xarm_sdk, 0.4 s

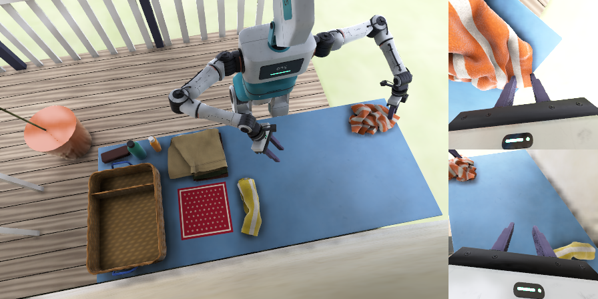R 501 -95 217, 35 54 -77, 84 -55 0, 51. L 352 662 24, 30 23 -93, -61 80 0, 39. Base. Camera 850 -400 1296, -37 6 -93, 22 98 -3
right.set_servo_cartesian([501.0, -95.3, 217.4, -179.9, -40.0, 56.9])
right.set_gripper_position(338)
left.set_servo_cartesian([352.4, 661.5, 23.8, -179.9, 22.1, -142.7])
left.set_gripper_position(257)
base.move(0.0, 0.0, 0.0)

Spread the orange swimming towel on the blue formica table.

right.set_servo_cartesian([500.9, -95.2, 217.3, -179.9, -40.0, 56.9])
left.set_servo_cartesian([353.4, 661.9, 15.1, -179.9, 22.1, -142.6])
